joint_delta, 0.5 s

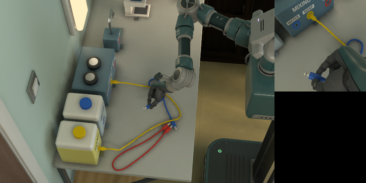R joints 84 34 -99 128 -136 88 -8, 477 9 81, 33 57 -75, 50 -78 -37, 3, tips 18 35 123, 16 60 125, 7 45 63, -10 43 56, -22 42 51. Torso joints 632. Base. Camera 332 972 1736, 11 -52 -85, -99 -13 -4

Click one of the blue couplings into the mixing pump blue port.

R460455569387570603714497t501510497i501491497m500500500r500500500l500500500 B500500500
